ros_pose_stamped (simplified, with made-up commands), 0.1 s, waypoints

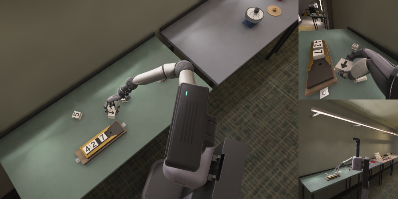R 485 -189 76, -15 67 -73, 98 21 -1, 33, tips 13 16 104, 20 62 105, 6 62 105, -8 35 47. Base. Camera 117 233 1311, 15 -41 -90, -94 -34 0
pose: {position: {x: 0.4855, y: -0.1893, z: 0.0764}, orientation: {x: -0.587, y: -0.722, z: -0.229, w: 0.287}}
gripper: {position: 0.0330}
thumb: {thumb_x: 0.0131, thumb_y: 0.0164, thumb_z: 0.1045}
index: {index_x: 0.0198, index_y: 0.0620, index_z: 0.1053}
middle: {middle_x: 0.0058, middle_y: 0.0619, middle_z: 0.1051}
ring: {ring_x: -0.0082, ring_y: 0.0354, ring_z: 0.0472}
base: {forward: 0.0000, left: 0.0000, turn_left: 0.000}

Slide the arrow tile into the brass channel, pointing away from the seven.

pose: {position: {x: 0.4640, y: -0.1569, z: 0.0750}, orientation: {x: -0.426, y: -0.827, z: -0.167, w: 0.328}}
gripper: {position: 0.0193}
thumb: {thumb_x: 0.0146, thumb_y: 0.0333, thumb_z: 0.1005}
index: {index_x: 0.0190, index_y: 0.0545, index_z: 0.1040}
middle: {middle_x: 0.0054, middle_y: 0.0544, middle_z: 0.1031}
ring: {ring_x: -0.0082, ring_y: 0.0355, ring_z: 0.0472}
base: {forward: 0.0000, left: 0.0004, turn_left: 0.000}
